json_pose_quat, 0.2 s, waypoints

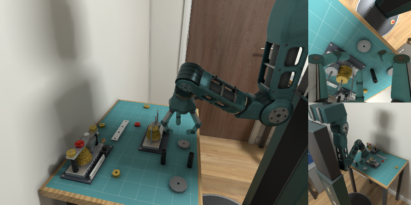R 289 -35 74, 0 0 -100, -16 99 0, 56, tips 0 -36 142, 31 18 142, -31 18 141. Base. Camera 287 497 461, 16 -87 -47, -98 -20 3
{"arm": {"position": [0.289, -0.035, 0.074], "rotation": [0.000, -0.080, 0.997, 0.000], "gripper": 0.056, "thumb": [0.000, -0.036, 0.142], "index": [0.031, 0.018, 0.142], "middle": [-0.031, 0.018, 0.141]}, "base": [0.000, 0.000, 0.000]}

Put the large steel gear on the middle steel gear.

{"arm": {"position": [0.267, -0.035, 0.039], "rotation": [0.001, -0.020, 1.000, -0.001], "index": [0.031, 0.018, 0.141]}}
